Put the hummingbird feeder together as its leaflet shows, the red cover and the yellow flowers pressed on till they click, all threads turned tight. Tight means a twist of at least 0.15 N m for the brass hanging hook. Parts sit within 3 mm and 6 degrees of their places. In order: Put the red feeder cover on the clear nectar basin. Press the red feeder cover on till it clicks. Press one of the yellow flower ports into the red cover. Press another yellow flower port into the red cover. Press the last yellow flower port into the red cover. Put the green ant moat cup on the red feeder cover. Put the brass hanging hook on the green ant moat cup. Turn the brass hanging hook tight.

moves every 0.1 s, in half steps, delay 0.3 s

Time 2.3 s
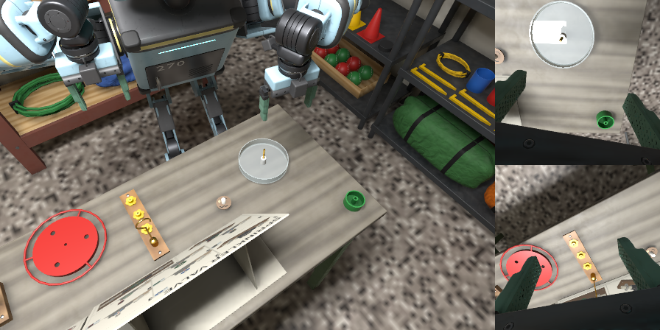C556 R418641380502600494593500536080e347613384 L526648390500600499591501541110e562609455

R455574437479518494469 L583500536
R453574437478518496500 L583502534e530514550
R453574437478518496500 L579502534e526514548
R453576437478518496500 L575498534e522512544
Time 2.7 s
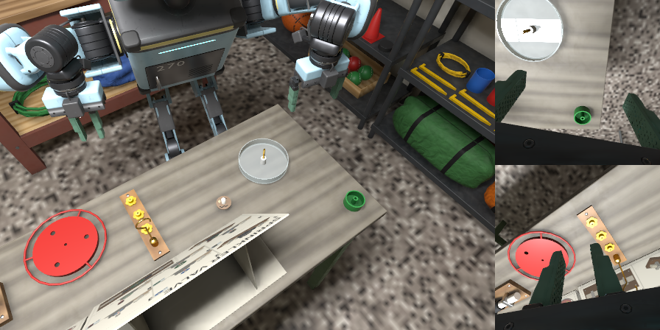C556 R407659364505597476598500521015e332629390 L546648399500600499591501541110e573614469

R455576439478518498500 L560500527
R455576441476518500500 L546500518
R458580445476518500500 L525500508
R462580453478518500500
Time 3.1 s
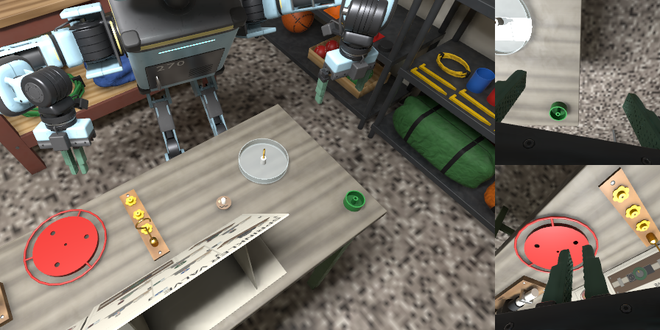C556 R396676351503591459600500508013e323639397 L562648406500600499591501541110e578617479

R473570466482514499500
R486554481486510499500 L500500500
R495528492
R500508498498502500500
